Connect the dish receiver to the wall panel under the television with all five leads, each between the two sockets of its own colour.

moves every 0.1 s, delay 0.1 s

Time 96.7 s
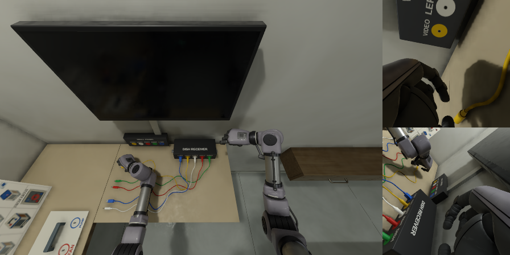C554 R547651337473591531405469507010t516529608i522564609m505543574r489540566l473538560e578642248 L397694319434574488539520410010t516471608i522436609m505457574r489460566l473462559e445653223 E500555

L500513499
L500508500
hold
L500502500t501500501
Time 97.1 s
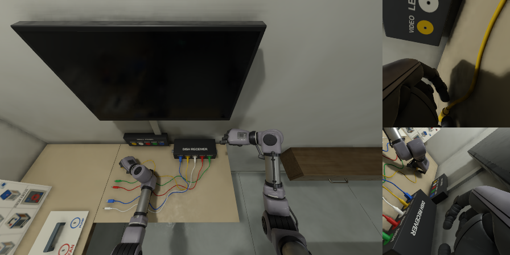C554 R547651337473591531405470507010t516529608i522564609m505543574r489540566l473538560e578642248 L397700319434574488539520410010t515471608i522436609m505457574r489460566l473462559e445653223 E500555

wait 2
Lt502496501i500503500
Li500505500
Lt502496500
Li499505500
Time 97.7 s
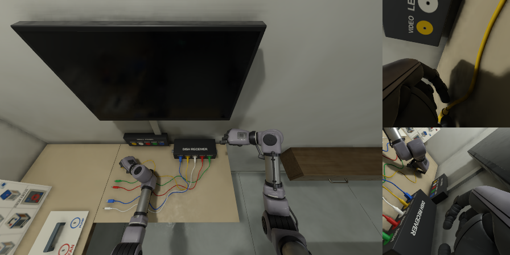C554 R547651337473591531405469507010t516529608i522564609m505543574r489540566l473538560e578642248 L397700319434574488539520410006t514469608i522439609m505457574r489460566l473462559e445653224 E500555

Lt501498500i499505500
Lt501498500
Lt500497500i499505500
Lt500496500
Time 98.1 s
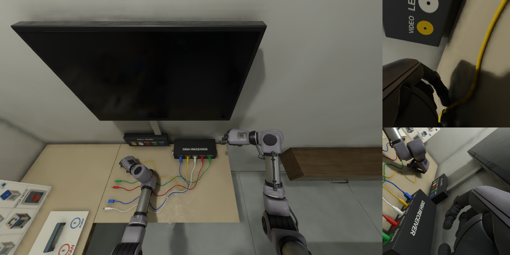C554 R547651337473591531405469507010t516529608i522564609m505543574r489540566l473538560e578642248 L397700319434574488538520410001t515466608i522444609m505457574r489460566l473462559e445653223 E500555

L500502498499500500500t500496500i499505500
Lt500496500
Lt501499499i500502499
Lt501496498i499505498m500500497r500500497l500500498
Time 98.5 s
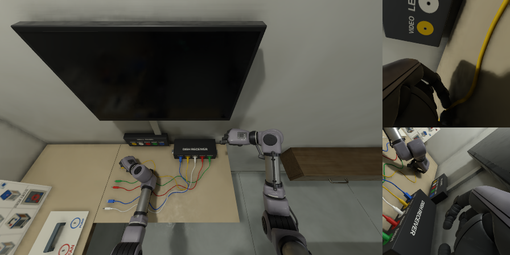C554 R547651337473591531405469507010t516529608i522564609m505543574r489540566l473538560e578642248 L397700319434574488538520410000t515463609i521447610m505457574r489460566l473462559e445653224 E500555

hold
Lt501495498m500500497r500500497l500500497
Lm500500497r500500497
Lm500500497r500500497l500500498
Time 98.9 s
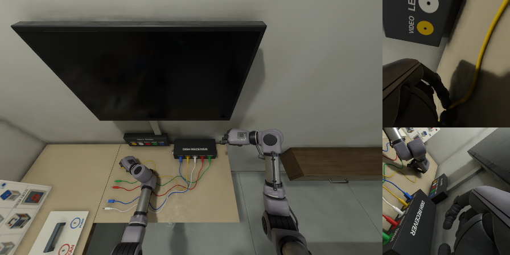C554 R547651337473591531405469507010t516529608i522564609m505543574r489540566l473538560e578642248 L397700319434574488538520410000t515463609i521447610m505457571r489460563l473462557e444653224 E500555

Lm500500497r500500497l500500498
L500501498t502492496i500507496m500500497r500499498l500500498
L500499498t502488494i499511493m500500497r500499498l500499498
L500494498500502500500m500500497r500499498l500499498
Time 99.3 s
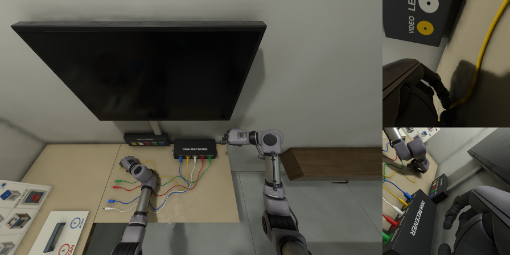C554 R547651337473591531405469507010t516529608i522564609m505543574r489540566l473538560e578642248 L397700319434574488538520410000t515463609i521447610m505456567r489460559l473462554e445653224 E500555

L501487500500507499500t502491496i499508495r500499498l500499498
L501484501499512498500t503495498i500506497m500499498r500499498
L501483500498515497500t503496498l500499499
L501483501498517496500t503495498i500506497r500499499l500499499
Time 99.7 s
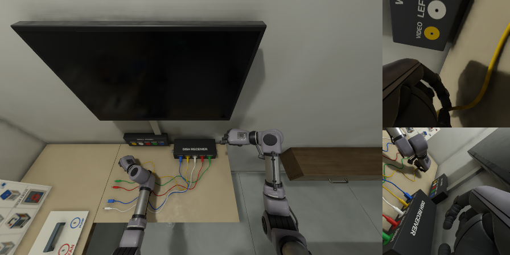C554 R547651337473591531405469507010t516529608i522564609m505543574r489540566l473538560e578642248 L398695319434575494530518406000t513461608i521448609m505456564r488458557l473461552e444654220 E500555

L502483503499517496500t503493497i499507496l500499499
L503485503499517497500t503492496i499508495
L503486504499518497500t503491496i499509494
L503488504499517496500t503489495i499510493
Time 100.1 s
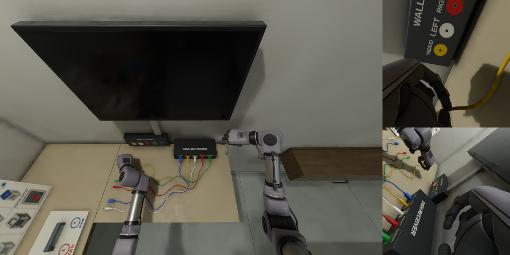C554 R547651337473591531405469507010t516529608i522564609m505543574r489540566l473538560e578642248 L399688321439579508506515401000t513461608i521448610m505455563r488457556l472460551e440655213 E500555

L503489505499517496500t504488494i499511492
L504491506498518496500t503490495i499510493
L503493506498518497500t503492496i499509494
L503494506499517496500t504491496i499510494
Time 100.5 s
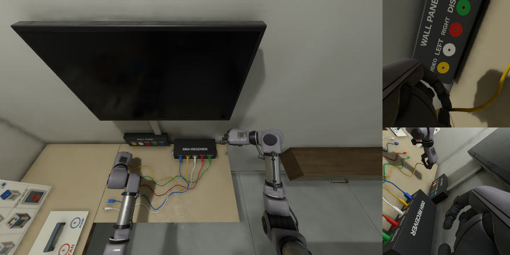C554 R547651337473591531405469507010t516529608i522564609m505543574r489540566l473538560e578642248 L401684324447582522480514403000t513460608i521448610m505455563r488457556l472460551e432654211 E500555

L503495506499517496500t504490495i499511493
L503497506499518496500t504489494
L503498507498518496500i499512492
L502500507498517496500
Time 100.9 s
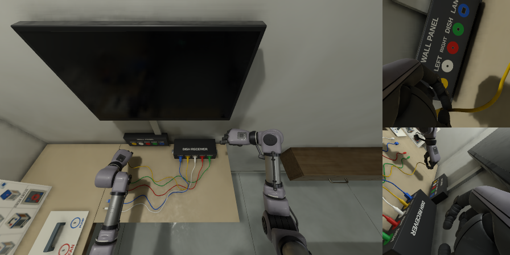C554 R547651337473591531405469507010t516529608i522564609m505543574r489540566l473538560e578642248 L402682327459585533456514411000t513460608i521449610m505455563r488457556l472460551e421652211 E500555

L502501507499518496500
L501503507499518496500
L501504507498518496500
L501505507498517496500
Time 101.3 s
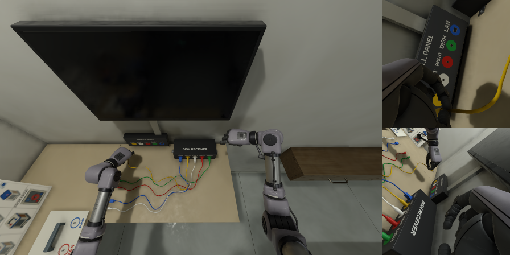C554 R547651337473591531405469507010t516529608i522564609m505543574r489540566l473538560e578642248 L404682330473587541435514426000t513460608i521449610m505455563r488457556l472460551e410647214 E500555

L501505507499517495500
L500506506498517495500
L499506507498518496500
L500507510499514497500
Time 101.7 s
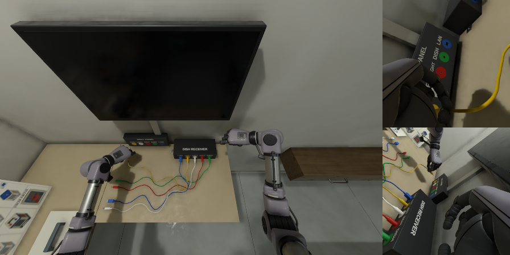C554 R547651337473591531405469507010t516529608i522564609m505543574r489540566l473538560e578642248 L405685333489589543419517444000t513460608i521449610m505455563r488457556l472460551e403642221 E500555

L501509515
L502509513t504490495i499510493
L501505506500500500500t504494497i500507496m500499499
Lt503495498i499505497
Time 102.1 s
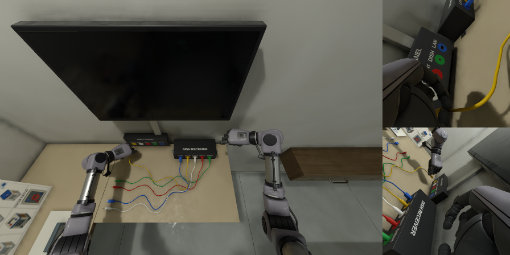C554 R547651337473591531405470507010t516529608i522564609m505543574r489540566l473538560e578642248 L405688338497590544413519455000t513460608i521449610m505455563r488457556l472460551e404640231 E500555

hold
hold
L501499503
L502499505499499500500
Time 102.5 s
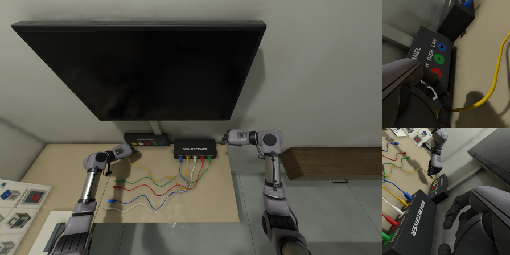C554 R547651337473591531405469507010t516529608i522564609m505543574r489540566l473538560e578642248 L405689338497590544413519455000t513461608i521449610m505454562r488457556l472460551e404640231 E500555

L502499506
L501499506499499500500
L500500505
L500499506
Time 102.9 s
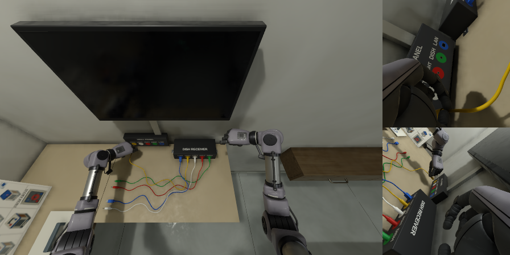C554 R547651337473591531405470507010t516529608i522564609m505543574r489540566l473538560e578642248 L406688341496590543413518454000t513461608i521449610m505454562r488457556l472460551e405640234 E500555

L500499505
L500500505
hold
Li499506496
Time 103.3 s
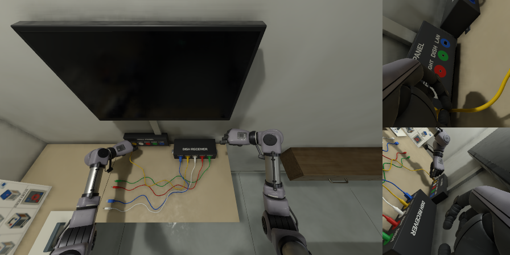C554 R547651337473591531405469507010t516529608i522564609m505543574r489540566l473538560e578642248 L405688343496591542414518453000t513461608i521449610m505454562r488457556l472460551e406640237 E500555

Lt504493496i500507495
Lt504491496i500509494
L500499502501500500500t504490495i499510493
L500499503502500500500t504488495i499511493
L500499505503500500500t504488494i499511492
